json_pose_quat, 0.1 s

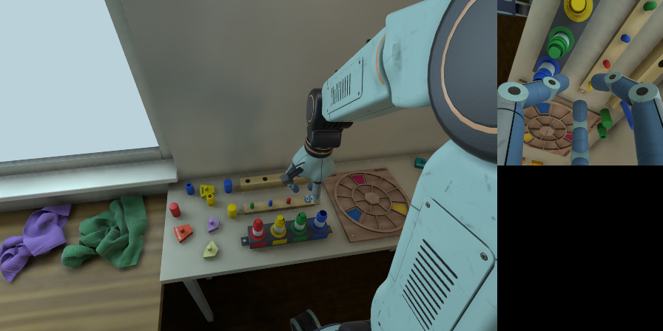R 306 -134 149, 0 1 -100, 94 -33 -1, 29, tips 0 -22 146, 19 11 147, -20 11 147. Base. Camera 44 173 661, 59 -32 -74, -47 -88 0
{"arm": {"position": [0.306, -0.134, 0.149], "rotation": [0.006, -0.816, -0.578, -0.003], "gripper": 0.029, "thumb": [0.000, -0.022, 0.146], "index": [0.019, 0.011, 0.147], "middle": [-0.020, 0.011, 0.147]}, "base": [0.000, 0.000, 0.000]}

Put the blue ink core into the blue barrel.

{"arm": {"position": [0.350, -0.165, 0.157], "rotation": [0.005, -0.816, -0.578, -0.003], "gripper": 0.030, "index": [0.020, 0.011, 0.147], "middle": [-0.020, 0.012, 0.147]}}
